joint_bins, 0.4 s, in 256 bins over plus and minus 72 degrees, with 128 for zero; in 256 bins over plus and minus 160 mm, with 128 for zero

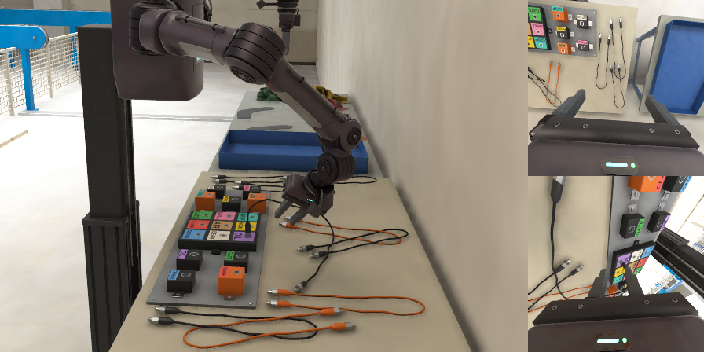R joints 87 42 -126 86 -55 41 38, 371 -182 135, -50 44 -75, -87 -21 46, 32. L joints 11 136 -19 107 -70 42 102, 342 510 455, 0 0 -100, 0 100 0, 110. Torso joints 927. Base. Camera 385 -1541 670, -5 95 -31, 100 6 2

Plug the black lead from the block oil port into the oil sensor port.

130 121 128 122 120 126 138 73 128 128 128 128 128 128 128 255 128 128 128 128
